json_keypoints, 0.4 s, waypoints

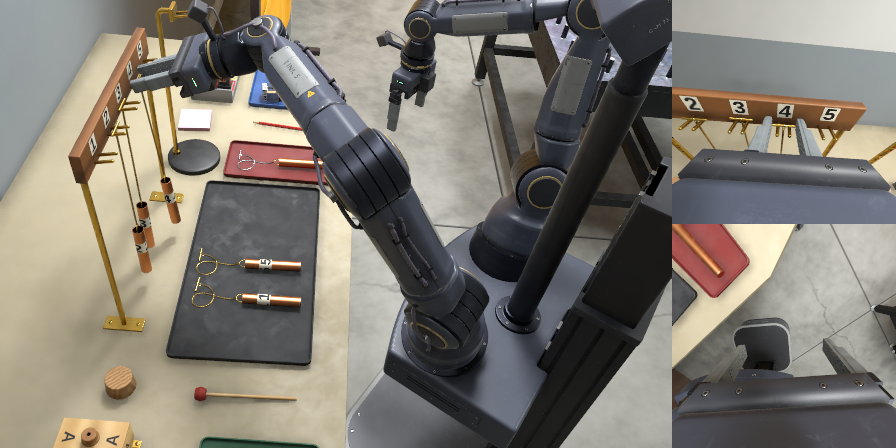R 391 -212 154, 0 0 -100, 0 -100 0, 110. L 639 287 374, 78 51 -36, 55 -83 0, 34. Camera -98 844 966, 36 -60 -72, -81 -58 8
{"right": {"points": [391.2, -212.2, 274.1, 390.8, -147.2, 154.1, 390.9, -277.2, 154.1]}, "left": {"points": [545.5, 225.3, 417.9, 653.6, 264.5, 374.2, 623.8, 309.6, 374.4]}}

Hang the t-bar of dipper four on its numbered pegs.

{"right": {"points": [390.9, -212.1, 274.1, 390.7, -147.1, 154.1, 390.8, -277.1, 154.2]}, "left": {"points": [545.4, 225.7, 418.0, 657.7, 258.7, 374.4, 619.6, 316.3, 374.7]}}
